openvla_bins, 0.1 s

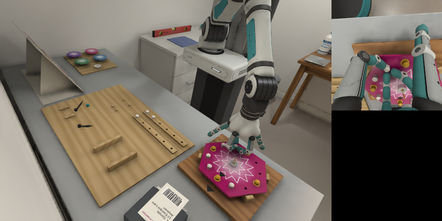R 255 133 733, -8 79 60, -27 57 -78, 18, tips 0 -17 132, 97 -32 142, 10 14 132, -10 14 133, -96 -31 142. Base. Camera 1378, 8 -79 -60

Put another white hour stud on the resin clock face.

128 124 125 128 128 128 40 128 128 128 130 127 126 128 128 128 128 128 128 125 127 126 128 128 128
